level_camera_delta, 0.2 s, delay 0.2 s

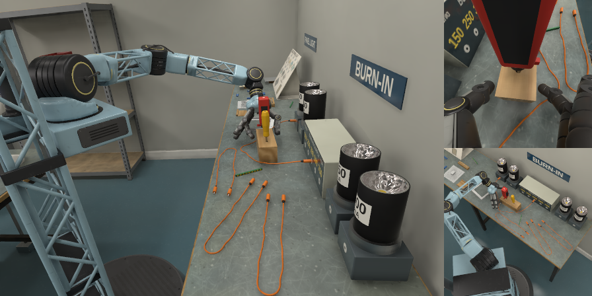R 142 488 1158, 7 72 -69, -100 6 -3, 87, tips 0 -59 176, 30 120 161, 0 51 178, -30 122 159. Base. Camera 547, -4 43 90, 100 8 0

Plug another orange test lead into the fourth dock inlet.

R490477529503501500472t500514496i500505496m500484485r500501499 B500500500
